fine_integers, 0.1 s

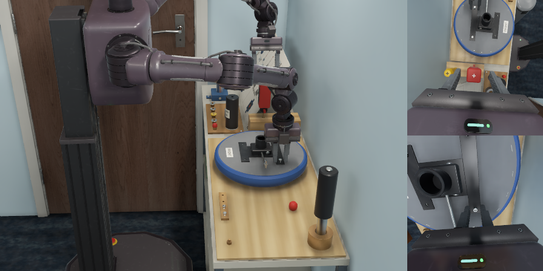R 548 -119 80, 0 0 -100, 100 -6 0, 24. L 543 179 264, -2 -34 -94, -100 5 0, 67. Base. Camera 179 -1620 1035, 7 87 -50, 100 -8 0
54813,-11895,7980,22810,21558,26,2365,54342,17862,26420,19758,-20798,3474,6700,0,0,0

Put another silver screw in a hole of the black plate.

54593,-12133,10365,22816,21555,38,2365,54375,17864,26411,19768,-20807,3463,6700,-18,-14,0
